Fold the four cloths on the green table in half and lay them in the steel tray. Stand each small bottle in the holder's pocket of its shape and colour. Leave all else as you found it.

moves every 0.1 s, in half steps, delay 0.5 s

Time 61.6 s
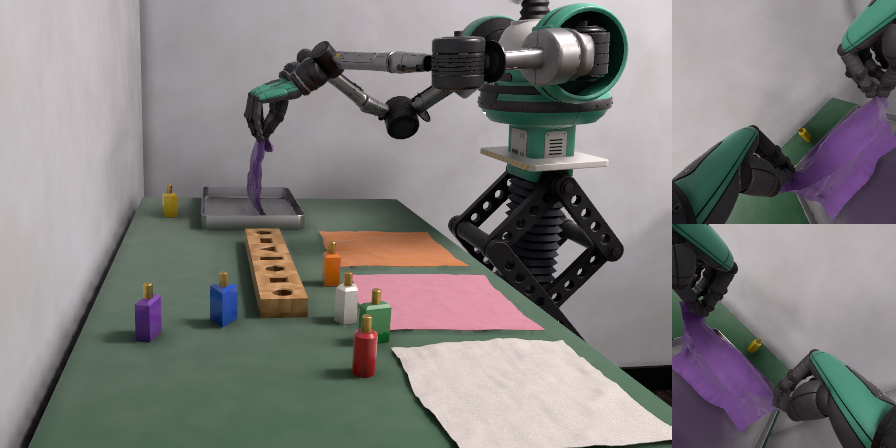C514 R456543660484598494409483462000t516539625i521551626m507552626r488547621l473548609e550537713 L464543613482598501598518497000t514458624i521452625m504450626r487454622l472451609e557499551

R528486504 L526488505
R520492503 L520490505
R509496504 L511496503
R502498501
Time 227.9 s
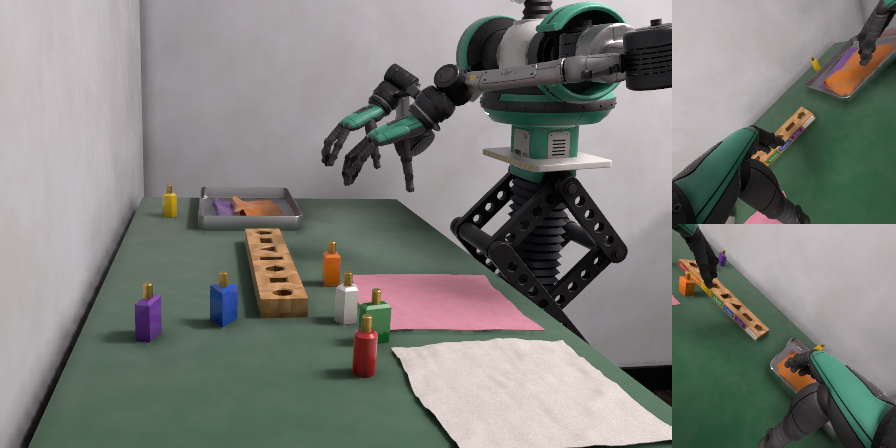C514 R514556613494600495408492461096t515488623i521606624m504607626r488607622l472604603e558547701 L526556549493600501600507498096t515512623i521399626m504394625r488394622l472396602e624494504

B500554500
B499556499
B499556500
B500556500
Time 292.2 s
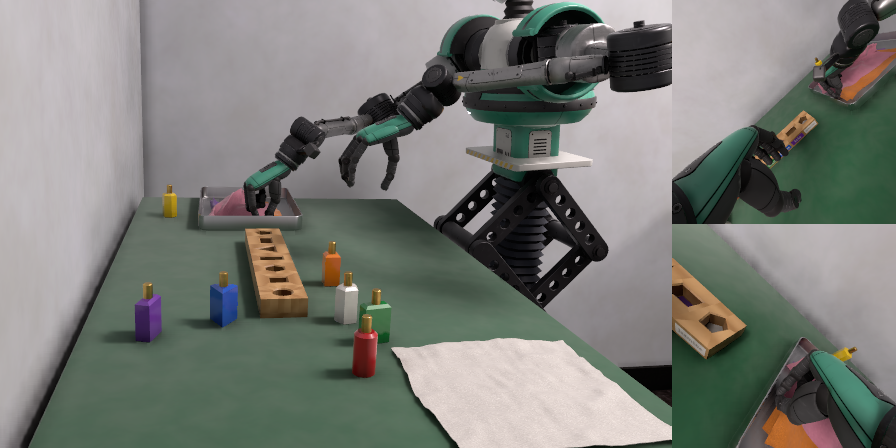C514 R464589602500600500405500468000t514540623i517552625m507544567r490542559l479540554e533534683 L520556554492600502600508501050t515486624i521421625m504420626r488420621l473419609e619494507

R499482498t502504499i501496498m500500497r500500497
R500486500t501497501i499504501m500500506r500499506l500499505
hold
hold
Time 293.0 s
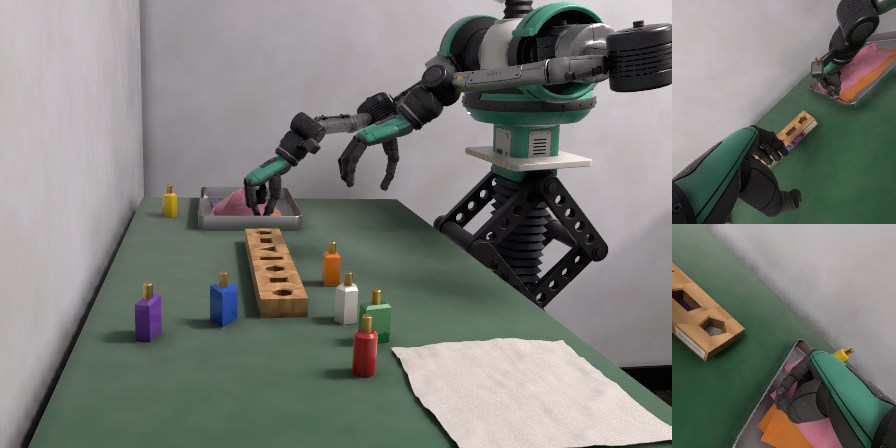C514 R464586603500600500405500468000t514540624i517553625m507544568r491540560l479540555e532534684 L520556554492600502600508501050t515486624i521421625m504420626r488420621l473419609e619494507

R496488499500502500500t500482500i499518500
R493490498t500482500i500518500
R491494498500504500500t500487500
R491496498
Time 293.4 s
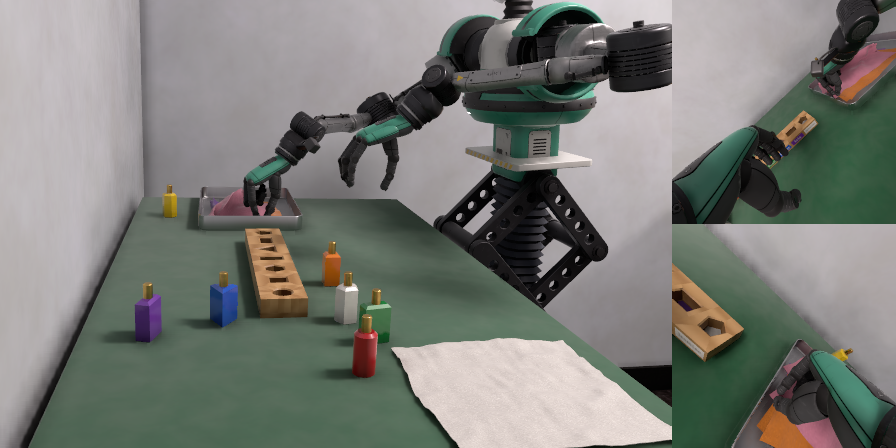C514 R463586603500600500405500468000t515537624i516556626m507544574r490540566l479539559e532534684 L520556554492600502600508501050t515486624i521421625m504420626r488420621l473419609e619494507

R489498497502504499500
R489498497
R491498496499504498500
R491500498
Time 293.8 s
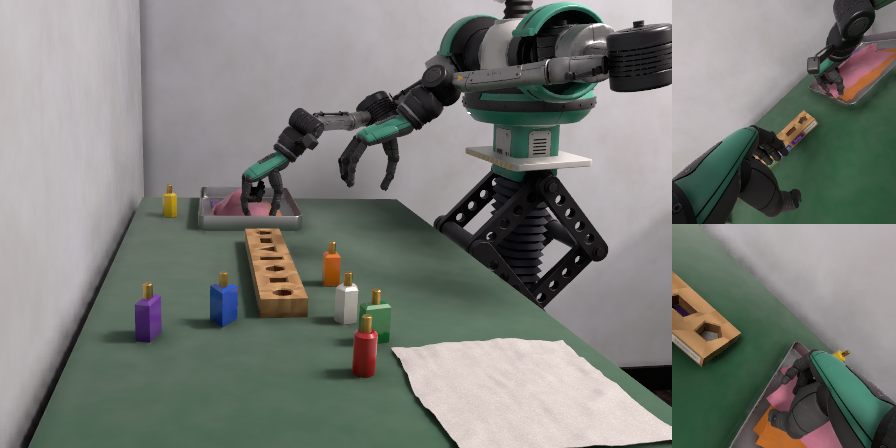C514 R462584602500600500405500469029t515517625i515577626m507544574r490540566l479539559e531533683 L520556554492600502600508501050t515486624i521421625m504420626r488420621l473419609e619494507

R491500498500504500500
R491498498
R491498498500504500500
R489498499
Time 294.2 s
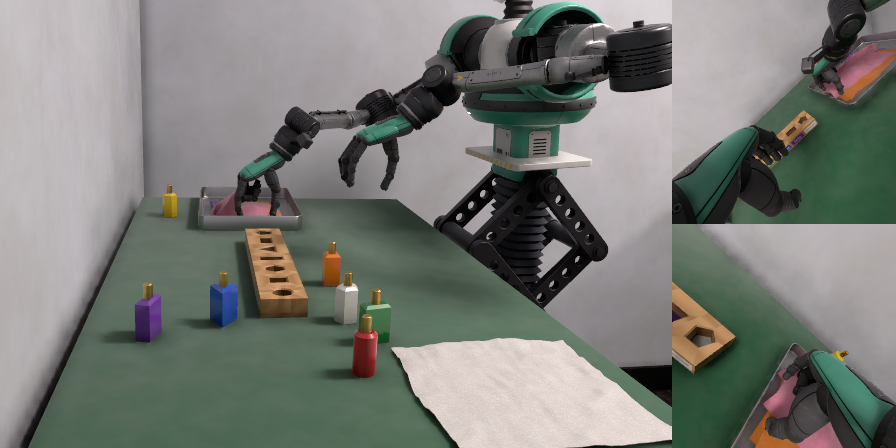C514 R460584602500600501404501471039t515510625i515583626m507544574r490540566l479539559e531532680 L520556554492600502600508501050t515486624i521421625m504420626r488420621l473419609e619494507

R489498497499502498500
R489500499
R491502498500502500500
R496508499
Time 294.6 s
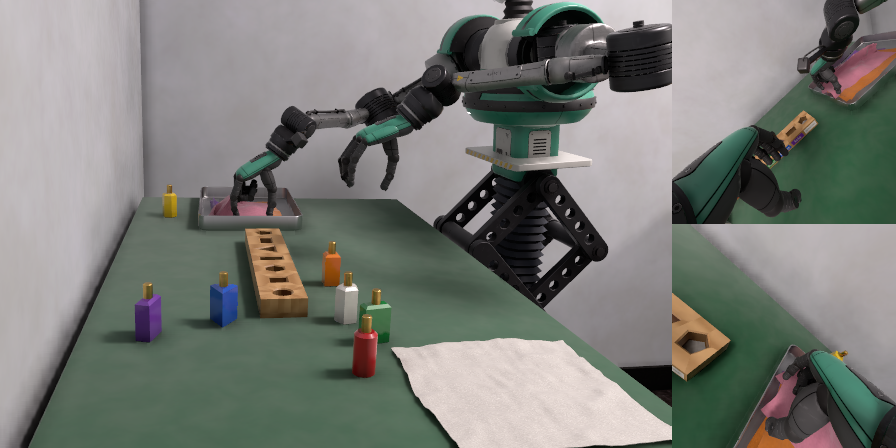C514 R458584601501600500403501474039t515510625i515583626m507544574r490540566l479539559e531531678 L520556554492600502600508501050t515486624i521421625m504420626r488420621l473419609e619494507

R498510499
R500510500
R500506500
hold
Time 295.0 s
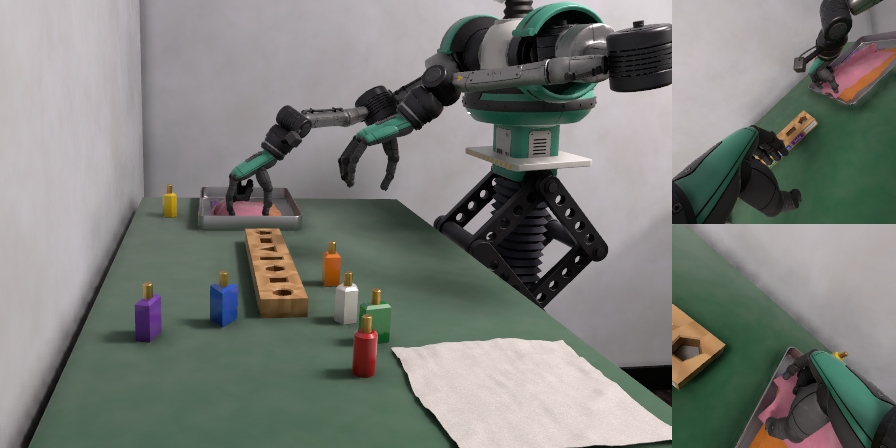C514 R456584601502600500403502476039t515510625i515583626m507544574r490540566l479539559e530529675 L520556554492600502600508501050t515486624i521421625m504420626r488420621l473419609e619494507

hold
hold
R504500499496500499500t500507500i500496500
R508500498489498499500
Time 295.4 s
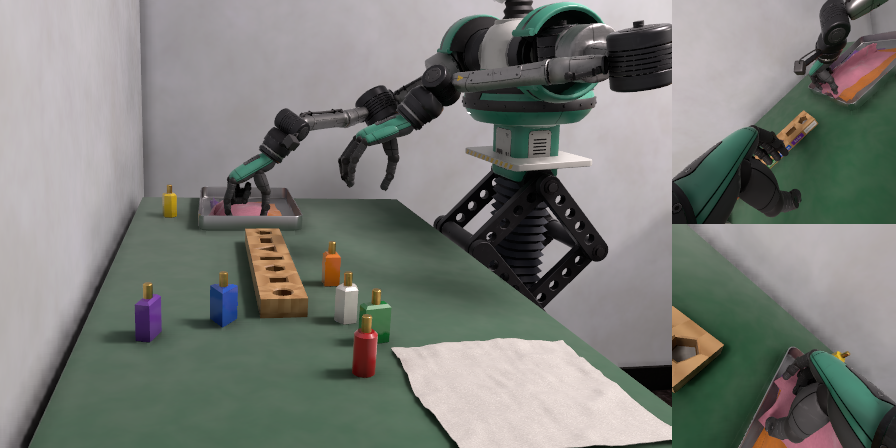C514 R455585600502600500403502476039t515510625i515583626m507544574r490540566l479539559e531529674 L520556554492600502600508501050t515486624i521421625m504420626r488420621l473419609e619494507

R508500498487498499500i500496500
R507502496489500499500i500497500
Rt501512498i501487498m500500498r500500498l500500499
R502504499t500502500i500496500m499500500r499500500l501500500e497496503
R500506500t500498500i500501500l500500501
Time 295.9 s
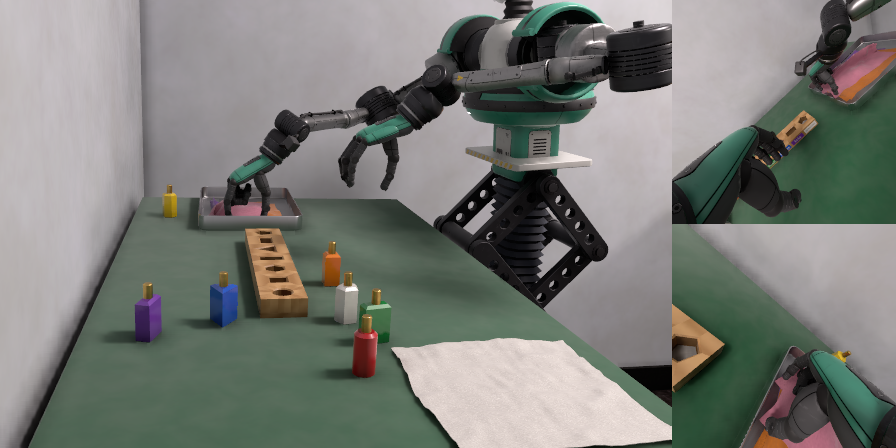C514 R455586600502600499403502476037t515511625i515583626m507544574r490540566l479539559e531530674 L520556554492600502600508501050t515486624i521421625m504420626r488420621l473419609e619494507

R500506500r500500501
R500508500m500500501
R500510500
R500510500
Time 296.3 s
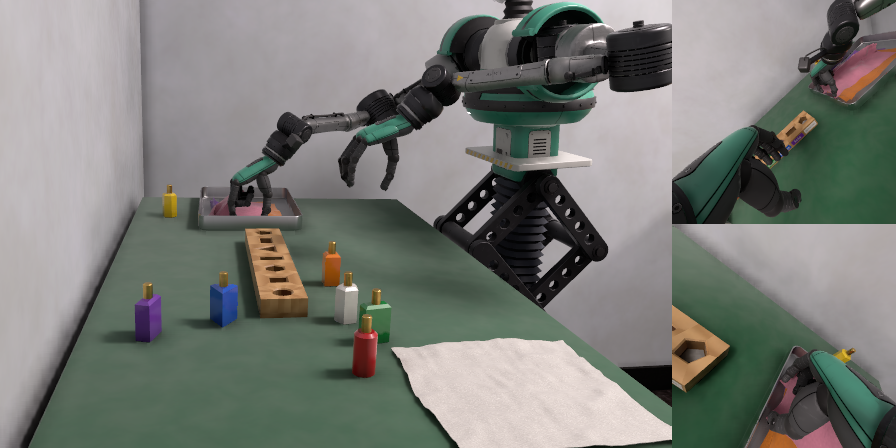C514 R457586599503600492403501476021t515522624i516572625m507544573r490540565l478539559e531532677 L520556554492600502600508501050t515486624i521421625m504420626r488420621l473419609e619494507

R500510500
hold
Ri499501500
Ri499501500
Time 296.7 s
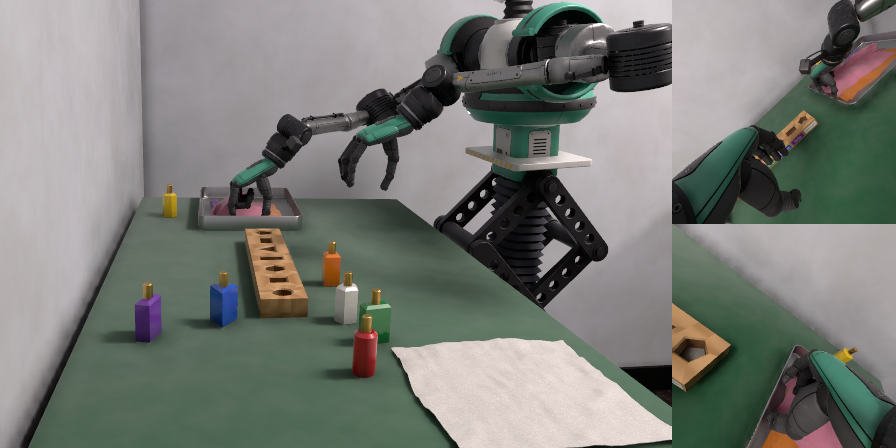C514 R457588599503600492403501476028t515517624i516576625m506544574r490540566l478539560e531531677 L520556554492600502600508501050t515486624i521421625m504420626r488420621l473419609e619494507

Ri499502500
hold
Rt500503500i500498500
Rt500505500i500496500
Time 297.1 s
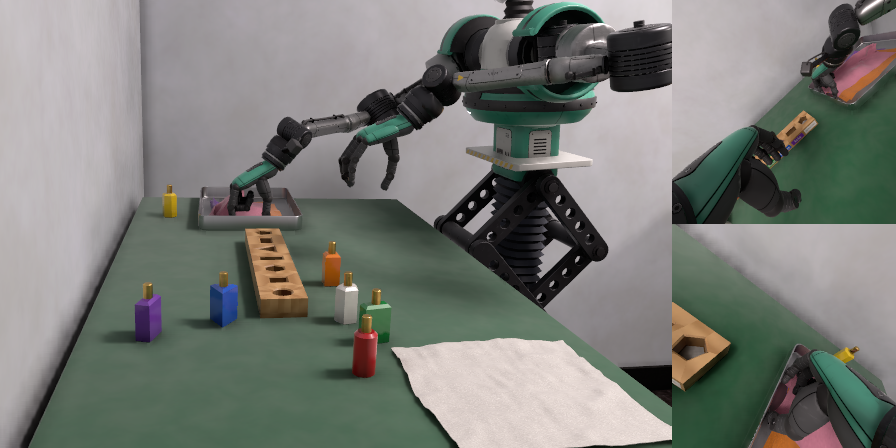C514 R457589599503600492403500476028t515517624i515576625m506544574r490540566l478539560e532532677 L520556554492600502600508501050t515486624i521421625m504420626r488420621l473419609e618494507

hold
Rt500504500i500496500
Rt500504500i500496500
Ri500496500
Rt500504500i500496500
Rt500504500i500496500
Rt500504500i500496500
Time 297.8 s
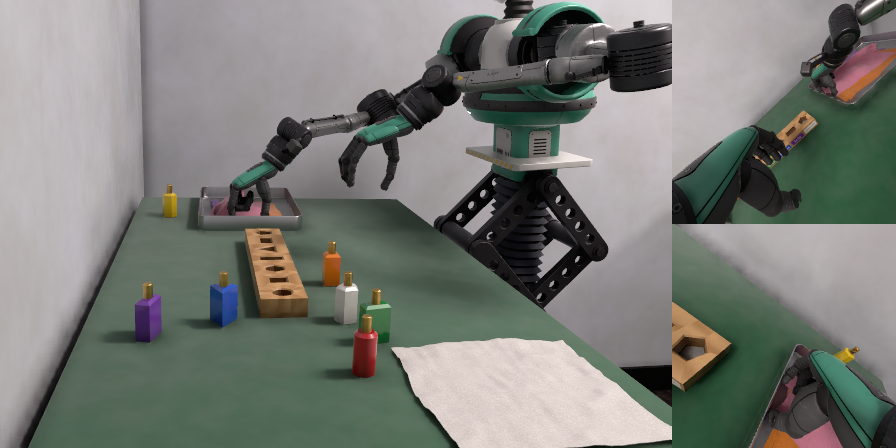C514 R457589599502600492403500475023t515521624i515574625m506544574r490540566l478539560e532532677 L520556554492600502600508501050t515486624i521421625m504420626r488420621l473419609e618494507

Rt500504500i500496500
Rt500504500i500496500
Rt500504500i500496500
Rt500504500i500496500
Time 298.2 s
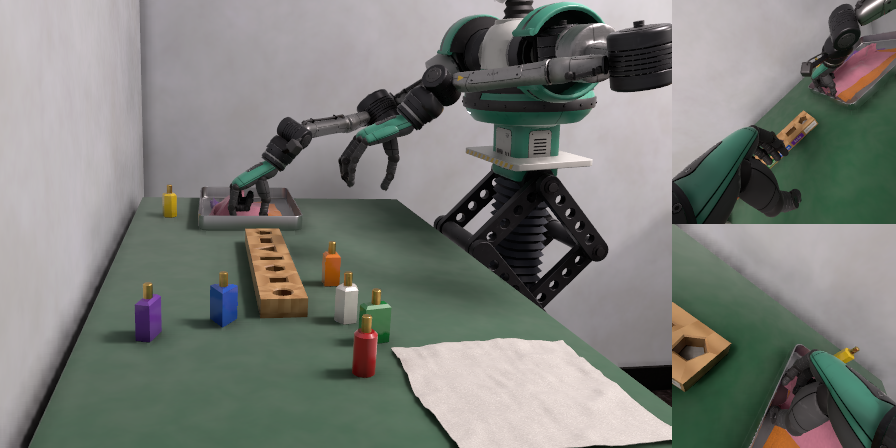C514 R457589599502600492403500476018t515524624i515572625m506544574r490540566l478539560e532532677 L520556554492600502600508501050t515486624i521421625m504420626r488420621l473419609e618494507

Rt500504500i500496500
Rt500504500i500496500
Rt500504500i501495500
Rt500504500
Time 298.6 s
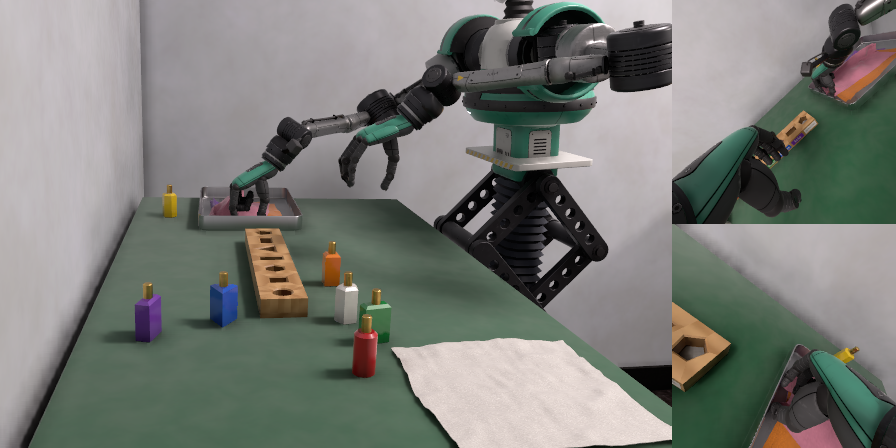C514 R457589599502600492403500476012t515529624i515569625m506544574r490540566l478539560e532532677 L520556554492600502600508501050t515486624i521421625m504420626r488420621l473419609e619494507

Ri501495500
Ri500496500
Ri500496500
hold
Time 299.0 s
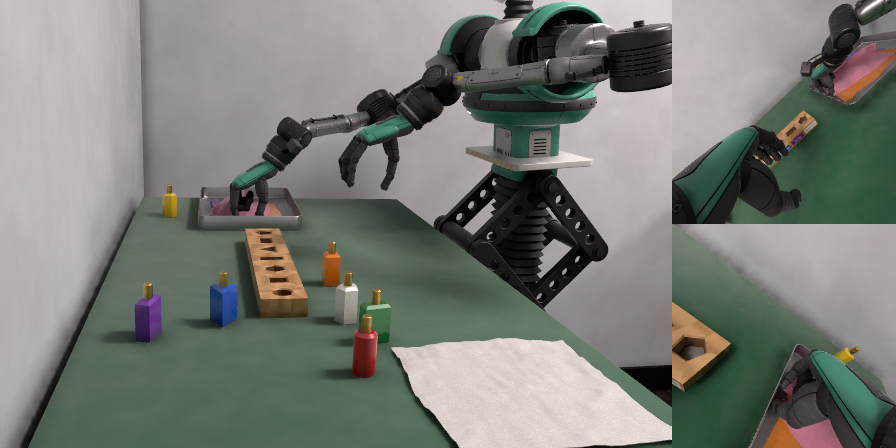C514 R457589599502600492403500476005t515534624i515565625m506544574r490540566l478539560e532532677 L520556554492600502600508501050t515486624i521421625m504420626r488420621l473419609e619494507

Rt501511496i502490496m500500498r500500498l501500498
Rt502520492i503483493m500500497r500500497
R502506501t502520492i503484493m500500497l501500497
Ri502485494m500500497r500500497
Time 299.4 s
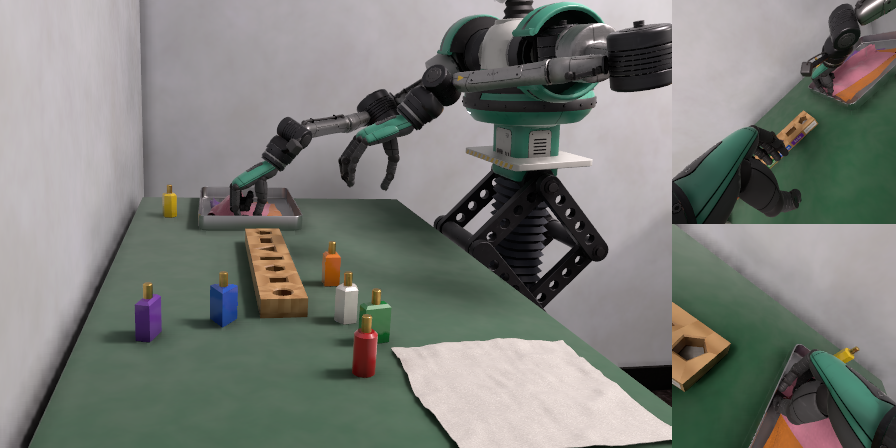C514 R457589599502600492403500476000t515538624i516560625m506544574r490540566l478539560e532532677 L520556554492600502600508501050t515486624i521421625m504420626r488420621l473419609e619494507

Rt502517492i502484493m500500497r500500497l501500497
Rt502516493i502485493m500500497r500500497
Rt502512496i502490496m500500497r500500497l500500498
Rt501507498i500494498m500500497r500500497l500500498
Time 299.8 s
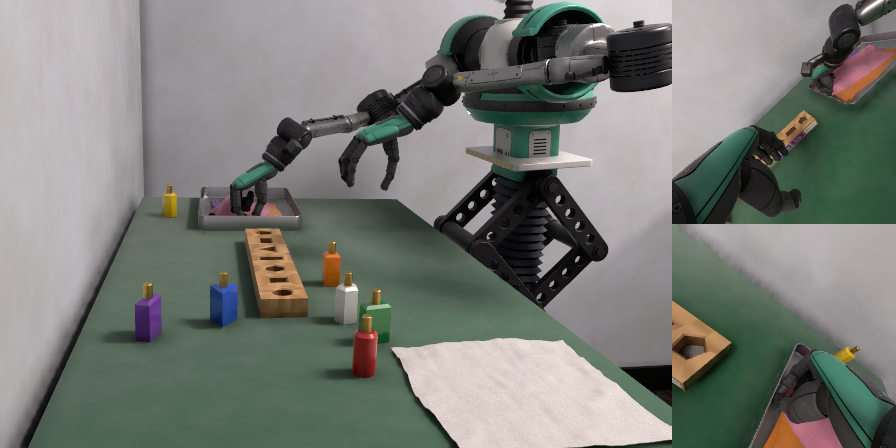C514 R457589599503600492403501476000t516543623i517553623m506544573r490540564l479539558e532532677 L520556554492600502600508501050t515486624i521421625m504420626r488420621l473419609e619494507

Rt500494502i498503502m500500506r500500506l500500505
Rt500499500i499502500
Rt500504499i500498499m500500503r499501503l500500502
R501506502501500498500t500504499i500499500m500500497r499501498l500500498
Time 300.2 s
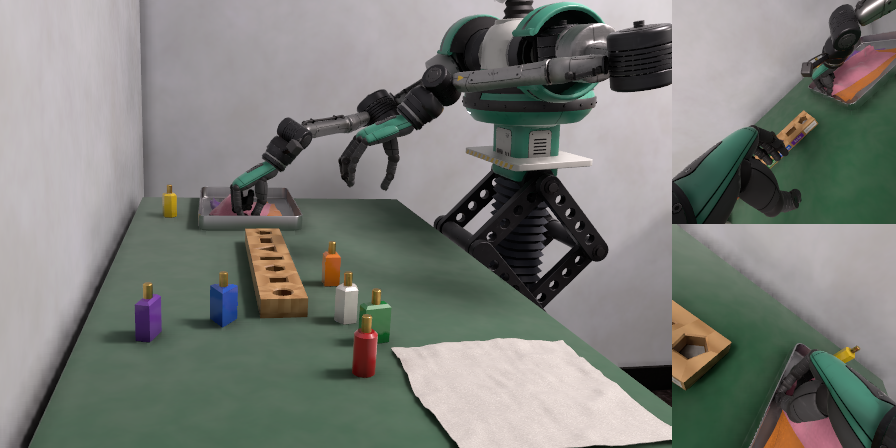C514 R457589599503600492403501476000t515544623i517553624m506544569r490540561l479539555e532532677 L520556554492600502600508501050t515486624i521421625m504420626r488420621l473419609e619494507

Rt501506499i501497500m500500497
Rt501508497i501494498m500500497r500500497l500500498
R500506500499500498500t500501500i499501500m500500497r500500497l501501498
R500506500i499502500m500500498r500501498l500501499
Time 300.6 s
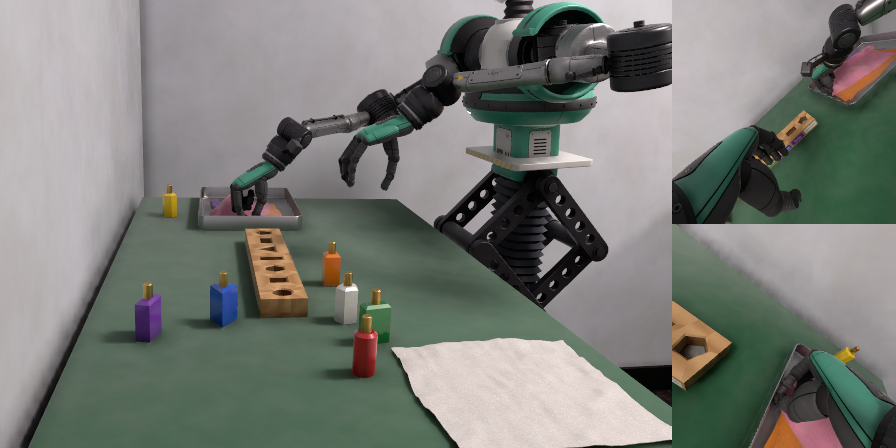C514 R457589599503600492403501476000t515541624i516554624m506544573r491540565l479539559e532532677 L520556554492600502600508501050t515486624i521421625m504420626r488420621l473419609e619494507

Rm500500501r500501501
R501506502501500498500m500500503r500500502l500499502
Rt501500500i500501501r500500503
Rm500500502l501499502
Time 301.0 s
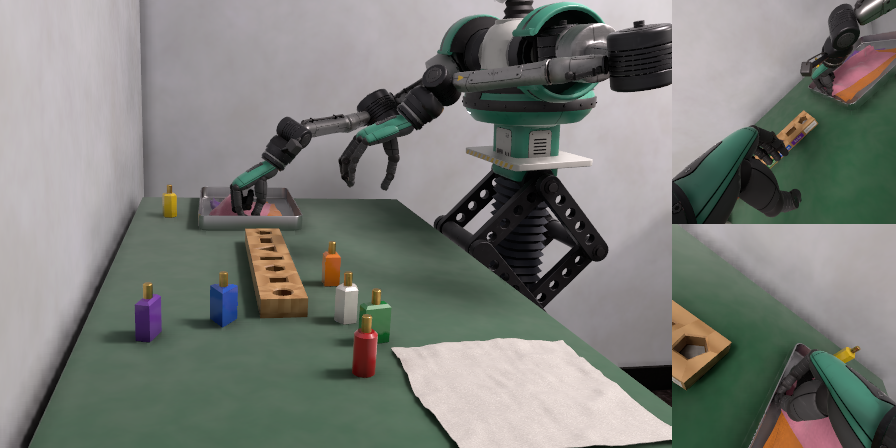C514 R457589599504600492403501476000t515542624i517553625m506544570r490540562l479539556e532532676 L520556554492600502600508501050t515486624i521421625m504420626r488420621l473419609e619494507

Rm500500502r500500502
Rl500500501
hold
Rt500501500m500500501l500500501
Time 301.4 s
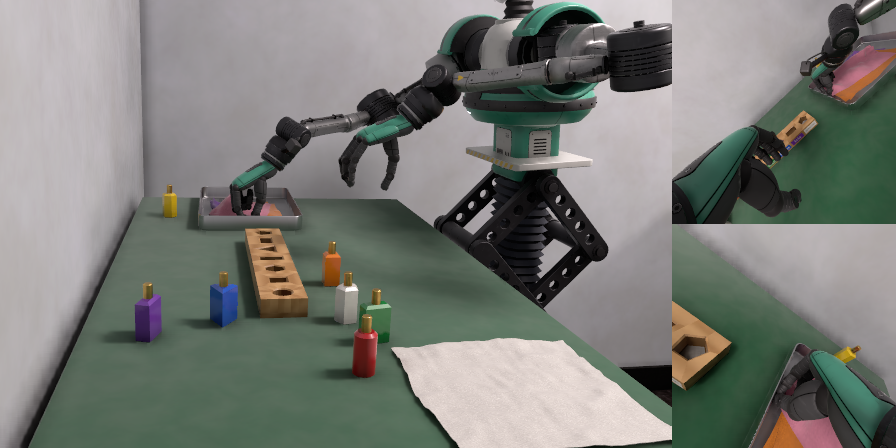C514 R457589599505600492403502475000t515542624i516555624m506544569r490541562l478540556e531531676 L520556554492600502600508501050t515486624i521421625m504420626r488420621l473419609e619494507

hold
hold
R500502500
R500498500
R500494500
R501492502
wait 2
Rt500496500m500500501r500500502l500500501
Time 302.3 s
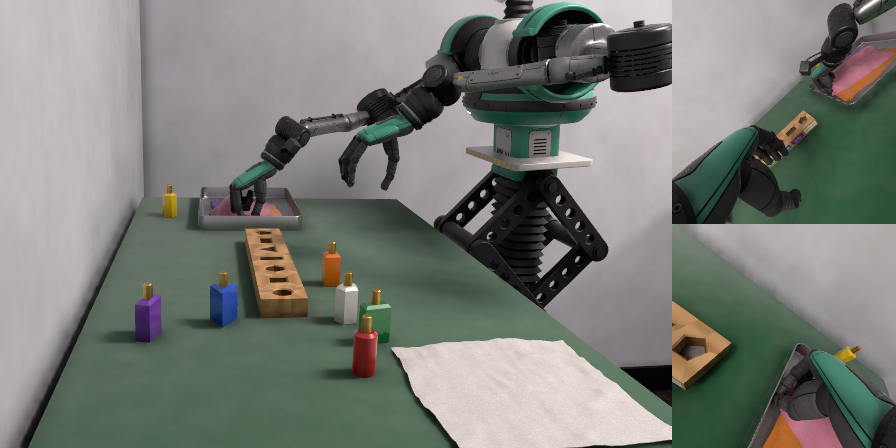C514 R457589599505600492403503476000t515541624i517554625m506544573r490541564l479539559e531531676 L520556554492600502600508501050t515486624i521421625m504420626r488420621l473419609e619494507

hold
Rt500496500i500502500m500500501
R500498500t500492500i499507500
R500496500t500489500i499511500
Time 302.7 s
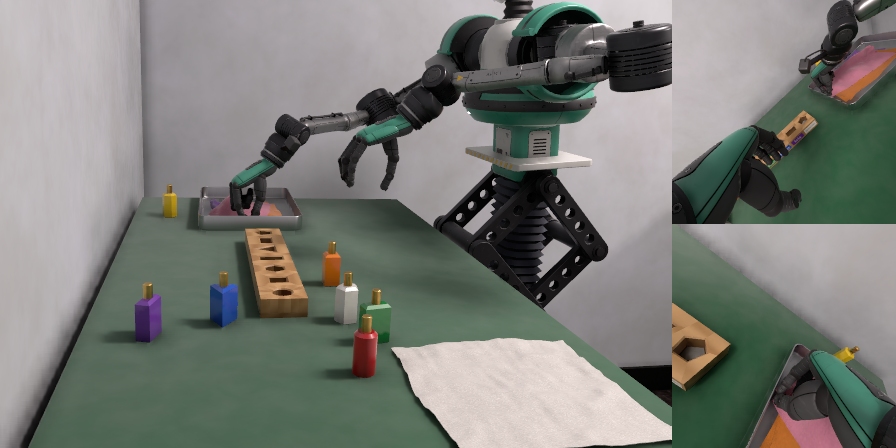C514 R457588599505600492403503476000t515542624i516556625m506544573r490541564l479539559e531531676 L520556554492600502600508501050t515486624i521421625m504420626r488420621l473419609e619494507

R502494499501500502500
R502492499
R500490500499500502500
R500482500
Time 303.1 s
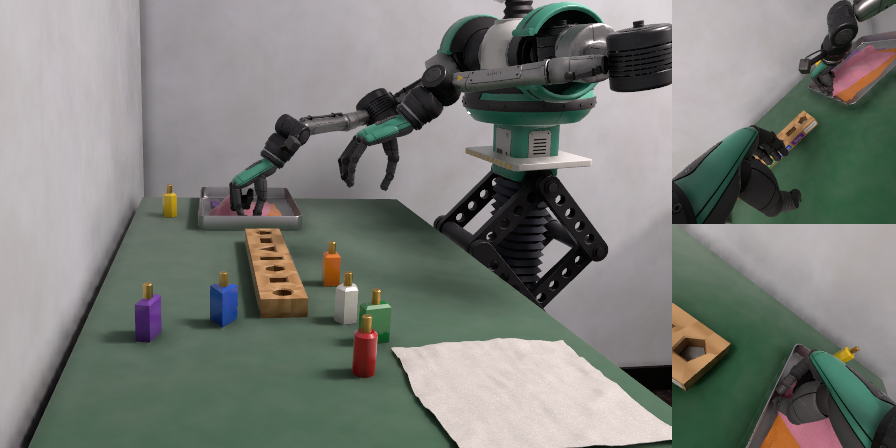C514 R457588599505600492403503476000t515536624i516558625m506544574r490540566l478539560e531531676 L520556554492600502600508501050t515486624i521421625m504420626r488420621l473419609e619494507

R503472503499500502500
R505462505
R515456508501498504500
R525452514502498506500
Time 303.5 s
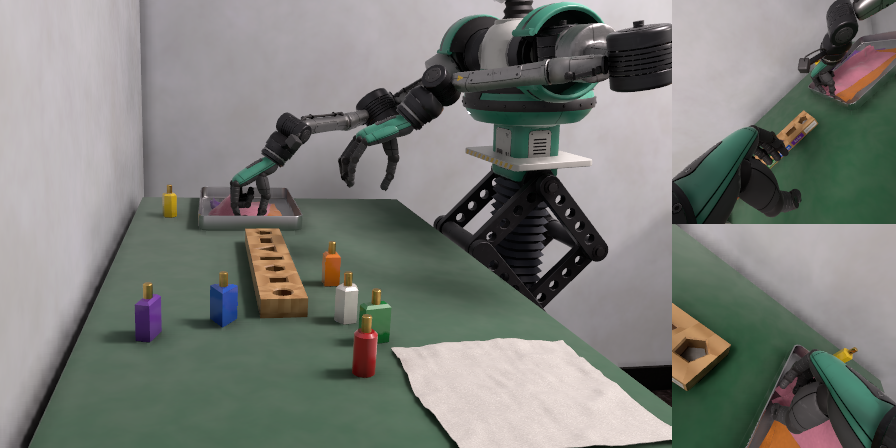C514 R457587599504600492403502476013t515528624i516566625m506544574r490540566l478539560e531531677 L520556554492600502600508501050t515486624i521421625m504420626r488420621l473419609e619494507

R535454521502496506500
R542458526503496503500
R547462526503496503500e501500549
R551464527503494503500
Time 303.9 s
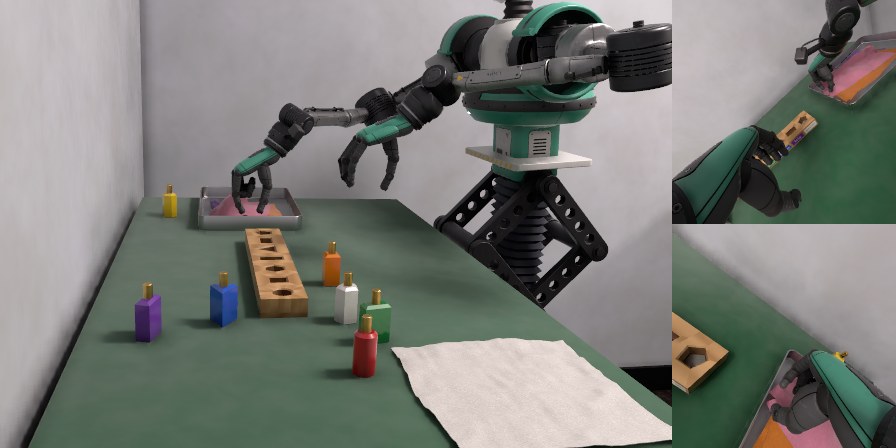C514 R458580600502600491403500475013t515527624i516567625m506544574r490540566l478539560e531531680 L520556554492600502600508501050t515486624i521421625m504420626r488420621l473419609e619494507

R552464529504494505500
R549466528504494505500
R539470522
R530480517502496501500
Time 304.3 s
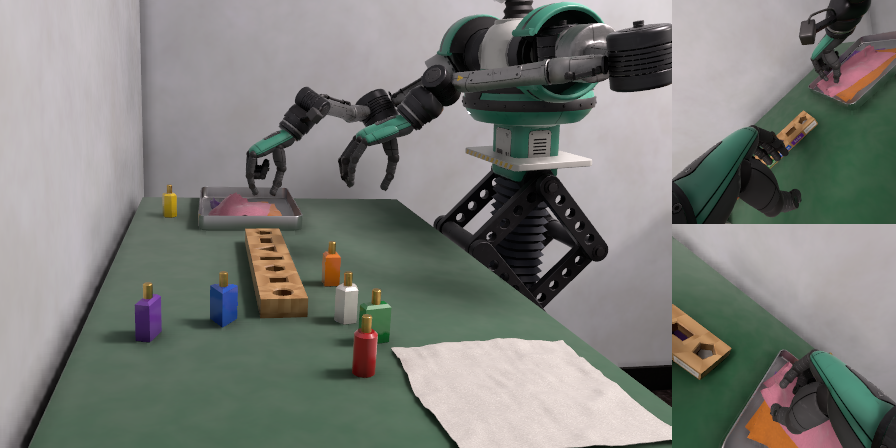C514 R466570604498600493404496473013t515527624i516567625m506544574r490540566l478539560e531532689 L520556554492600502600508501050t515486624i521421625m504420626r488420621l473419609e619494507

R515490508
hold
R500498500
hold
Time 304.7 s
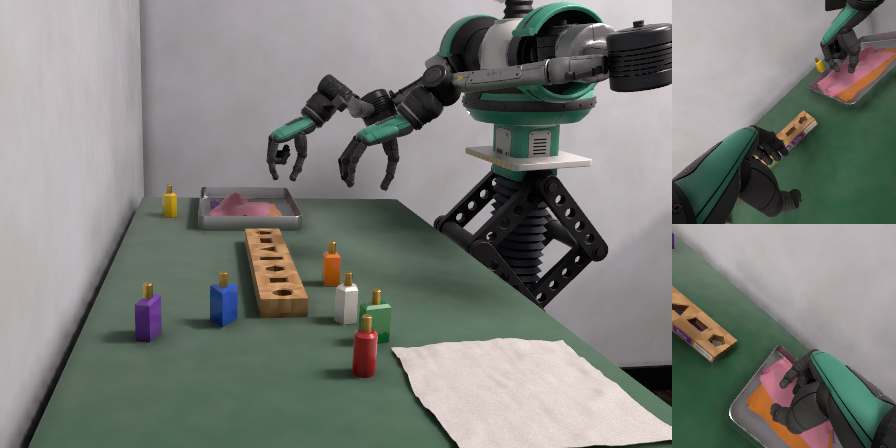C514 R476563610494600495405492469013t515527624i516567625m506544574r490540566l478539560e532532699 L520556554492600502600508501050t515486624i521421625m504420626r488420621l473419609e619494507

hold
Lt500503500i499496501m500505498r500501500
Lt500511501i498487501m501521487r500513496l501506500
Lt500520500i496482500m502533468r501531480l504526493
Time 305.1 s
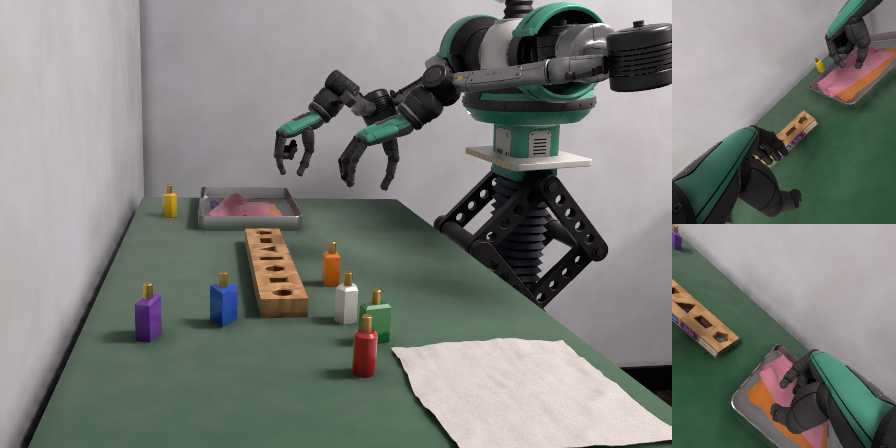C514 R479561612493600495406492468013t515527624i516567625m506544574r490540566l478539560e532532702 L520556554492600502600508501050t515486624i521421625m504420626r488420621l473419609e619494507

Lt500522498i495482498m502529460r502538456l506541472
Lt500516497i496486497m502514467r502524452l505533456
Lt500508498i498492498m501503481r501508471l502515462
Lm500501491l500502482
Lm500500496r500500498l501500495
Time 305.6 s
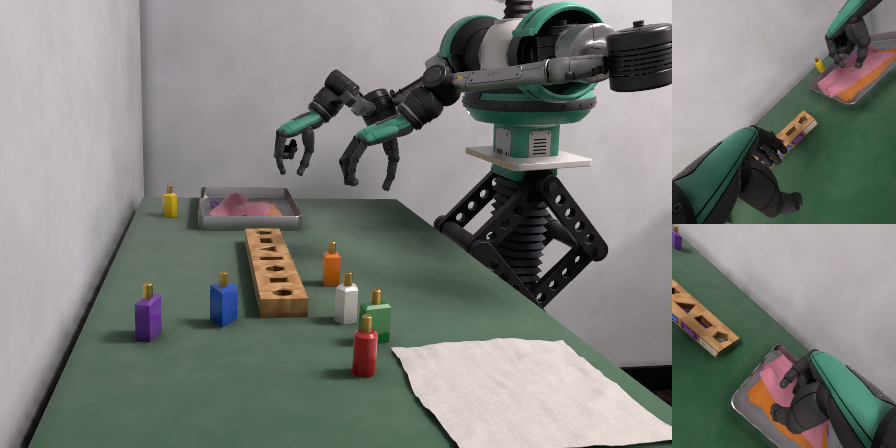C514 R479561612493600495406492468013t515527624i516567625m506544574r490540566l478539560e532532702 L520556554492600502600508501054t515492625i520412626m504435617r488429619l473423609e619494507

Lr500500498l501500498
Lr500500498
Lr500500498l500500498 B500503500
Lr500500498 B500507500
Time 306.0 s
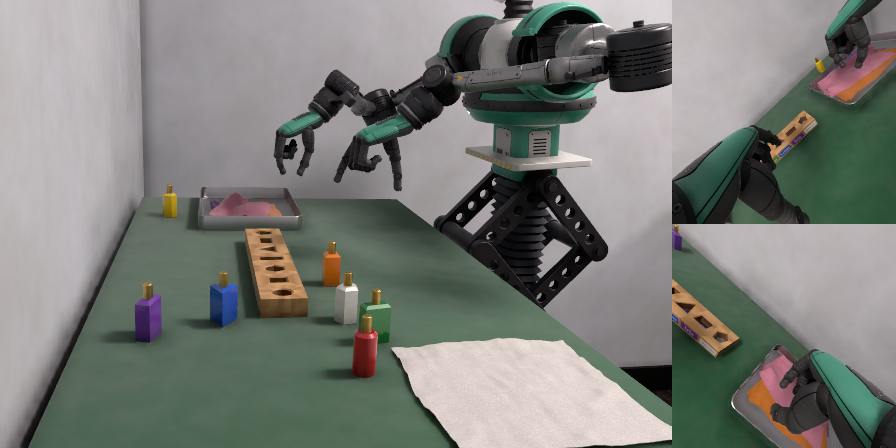C514 R479561612493600495406492468013t515527624i516567625m506544574r490540566l478539560e532532702 L520556554492600502600508501071t515511623i515395624m506456577r490460570l479462565e619494507

B499512500
Ll500499499 B499517500
B499522500
Ll500499499 B499526500
B498530500
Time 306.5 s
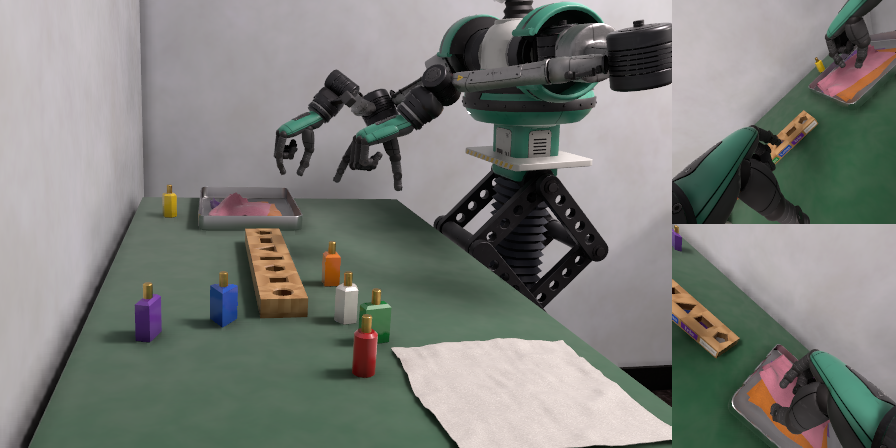C514 R479561612494600495406492468013t515527624i516567625m506544574r490540566l478539560e532532702 L520556553492600502600508501072t515512623i515394624m506456575r490460567l479462561e619494506

B498533499
B498537499
B498541500
B497544500
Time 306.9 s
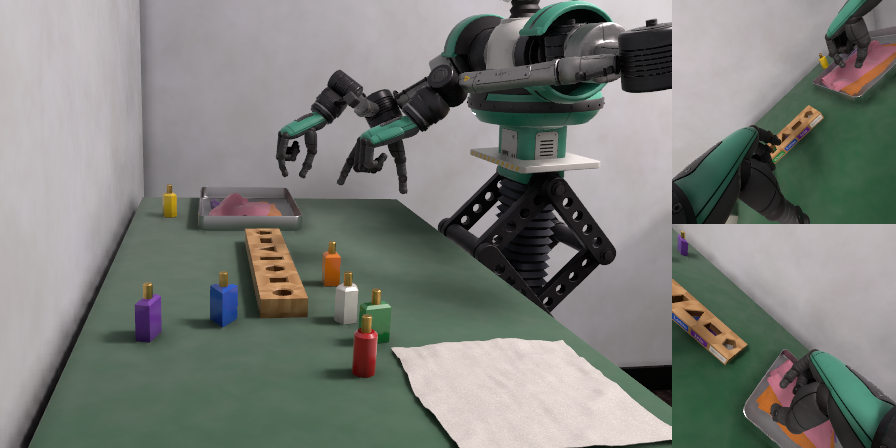C514 R481561604494600495406492468013t515527624i516567625m506544574r490540566l478539560e534532695 L522556545492600502600508501072t515512623i515394624m506456575r490460566l479461560e620494500

B497547500
B497550500
B497553500
B497554499
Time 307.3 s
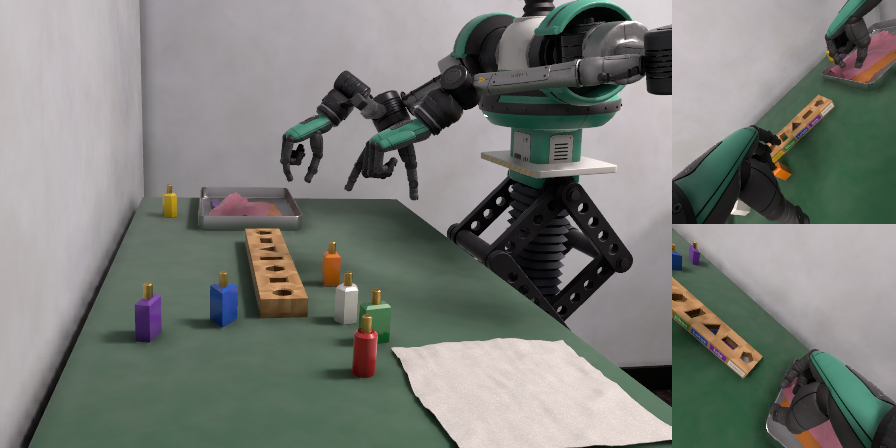C514 R484561590494600495406492468013t515527624i516567625m506544574r490540566l478539560e538532681 L526556531492600502600508501072t515512623i515394624m506456575r490460566l478461560e624494486

B497556499
B497557500
B497558500
B497559500
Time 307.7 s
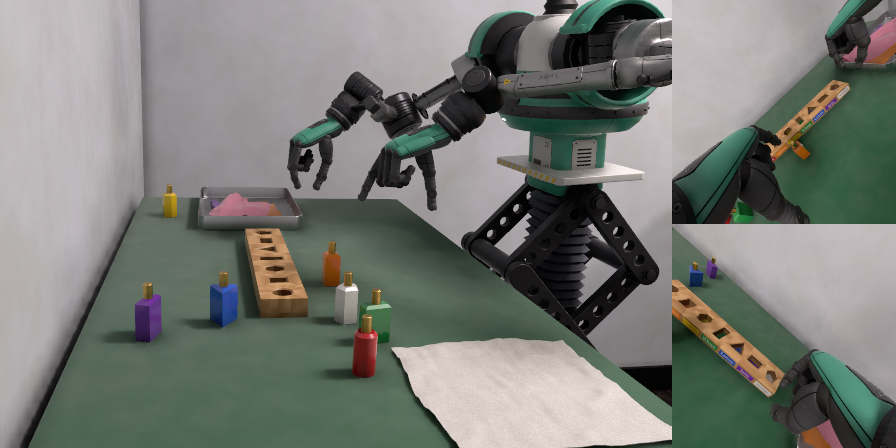C514 R490561569493600495406492468013t515527624i516567625m506544574r490540566l478539560e543532662 L531556511492600502600508501072t515512623i515394624m506456575r490460566l478461560e629494466

B497560499
B497559499
B497558500
B497558500
